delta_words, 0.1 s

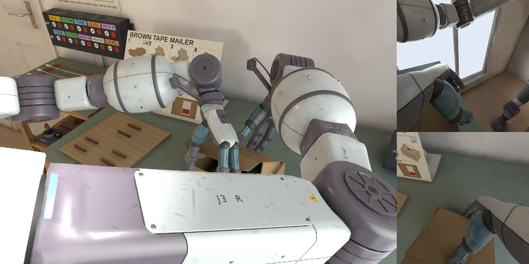R 95 590 732, -63 72 -29, 45 64 63, 114, tips 22 -8 153, 30 124 155, 6 127 154. L -21 559 588, -38 85 -36, -69 0 73, 65, tips 23 -15 153, 30 -100 154, 6 -101 154. Base. Camera 710, -4 59 81, 100 6 0

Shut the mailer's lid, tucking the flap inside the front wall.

R left 1 down 1 tipaway 0 close 1t500500500i500499500m500497500 L right 4 down 18 away 6 tipright 1 close 1t497500500i500500500m500500500 B500500500
